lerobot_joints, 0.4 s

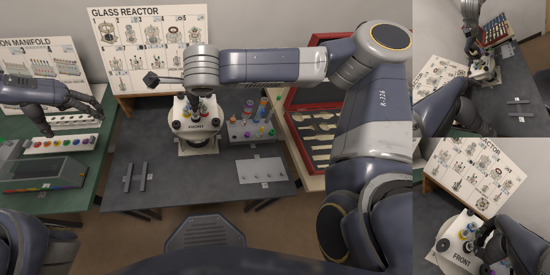R joints 18 101 -88 104 63 -86 88, 473 2 226, 2 2 -100, 100 0 2, 16, tips 16 30 124, 24 60 125, 6 61 125, -10 43 56, -22 42 51. L joints 80 79 -52 104 112 -100 -34, 369 296 294, 0 0 -100, -44 90 0, 96, tips 15 11 123, 24 -105 124, 6 -105 125, -10 -40 66, -22 -39 59. Torso joints 536. Base. Camera 103 -4 608, 53 -5 -84, -8 -100 0
{"right_j1.pos": 18.0, "right_j2.pos": 101.2, "right_j3.pos": -87.8, "right_j4.pos": 104.1, "right_j5.pos": 63.4, "right_j6.pos": -86.1, "right_j7.pos": 88.0, "right_grip.pos": 16, "right_thumb_x.pos": 15.6, "right_thumb_y.pos": 29.8, "right_thumb_z.pos": 123.7, "right_index_x.pos": 23.8, "right_index_y.pos": 59.7, "right_index_z.pos": 125.1, "right_middle_x.pos": 5.7, "right_middle_y.pos": 61.1, "right_middle_z.pos": 124.6, "right_ring_x.pos": -10.3, "right_ring_y.pos": 42.8, "right_ring_z.pos": 56.0, "right_little_x.pos": -21.9, "right_little_y.pos": 41.8, "right_little_z.pos": 50.6, "left_j1.pos": 79.5, "left_j2.pos": 78.8, "left_j3.pos": -52.0, "left_j4.pos": 103.9, "left_j5.pos": 112.3, "left_j6.pos": -99.8, "left_j7.pos": -33.6, "left_grip.pos": 100, "left_thumb_x.pos": 15.1, "left_thumb_y.pos": 11.3, "left_thumb_z.pos": 123.3, "left_index_x.pos": 23.7, "left_index_y.pos": -105.1, "left_index_z.pos": 124.4, "left_middle_x.pos": 6.0, "left_middle_y.pos": -105.1, "left_middle_z.pos": 125.5, "left_ring_x.pos": -9.7, "left_ring_y.pos": -39.8, "left_ring_z.pos": 65.7, "left_little_x.pos": -21.6, "left_little_y.pos": -39.3, "left_little_z.pos": 59.3, "t1.pos": 536.2, "forward.pos": 0.0, "left.pos": 0.0, "turn_left.pos": 0.0}

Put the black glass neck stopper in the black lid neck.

{"right_j1.pos": 17.8, "right_j2.pos": 99.3, "right_j3.pos": -90.8, "right_j4.pos": 104.7, "right_j5.pos": 60.7, "right_j6.pos": -84.3, "right_j7.pos": 89.8, "right_grip.pos": 1, "right_thumb_x.pos": 17.8, "right_thumb_y.pos": 45.2, "right_thumb_z.pos": 118.8, "right_index_x.pos": 22.0, "right_index_y.pos": 50.0, "right_index_z.pos": 121.4, "right_middle_x.pos": 5.6, "right_middle_y.pos": 54.9, "right_middle_z.pos": 122.0, "right_ring_x.pos": -10.4, "right_ring_y.pos": 43.0, "right_ring_z.pos": 55.9, "right_little_x.pos": -21.4, "right_little_y.pos": 41.5, "right_little_z.pos": 51.1, "left_j1.pos": 79.5, "left_j2.pos": 79.0, "left_j3.pos": -51.9, "left_j4.pos": 103.9, "left_j5.pos": 112.5, "left_j6.pos": -99.8, "left_j7.pos": -33.5, "left_grip.pos": 100, "left_thumb_x.pos": 14.7, "left_thumb_y.pos": 11.3, "left_thumb_z.pos": 123.4, "left_index_x.pos": 23.6, "left_index_y.pos": -105.2, "left_index_z.pos": 125.0, "left_middle_x.pos": 6.4, "left_middle_y.pos": -105.1, "left_middle_z.pos": 125.4, "left_ring_x.pos": -9.9, "left_ring_y.pos": -40.0, "left_ring_z.pos": 65.0, "left_little_x.pos": -21.2, "left_little_y.pos": -39.0, "left_little_z.pos": 59.3, "t1.pos": 534.8, "forward.pos": 0.0, "left.pos": 0.1, "turn_left.pos": 0.0}
